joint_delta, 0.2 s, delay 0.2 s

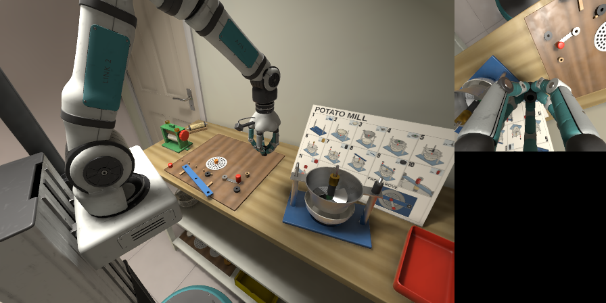R joints 1 20 114 0 45 -27, 535 -8 1233, 0 0 -100, 90 43 0, 16, tips 0 -15 146, 15 -4 146, 10 13 146, -9 13 146, -15 -5 146. Torso joints 956. Base. Camera 96 -456 1650, 44 70 -56, 81 -58 -10

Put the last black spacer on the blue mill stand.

R595508423496569408485t500510495i483504489m489487491r510486490l517507489
